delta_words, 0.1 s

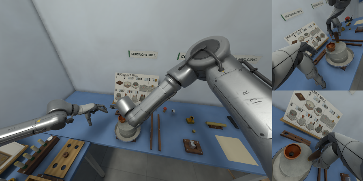R -19 508 401, 0 100 0, 40 0 92, 41, tips 14 22 134, 26 78 135, 7 80 135, -11 43 67. L -251 507 386, 26 96 4, -62 20 -76, 104, tips 9 11 133, 25 -111 135, 7 -113 135, -11 -43 71. Base. Camera 717, 0 59 81, 100 0 0

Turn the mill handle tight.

R up 11 open 5t500497500i500505500m500503500r500500503 Lt500500500i500500500m500500500r500500500
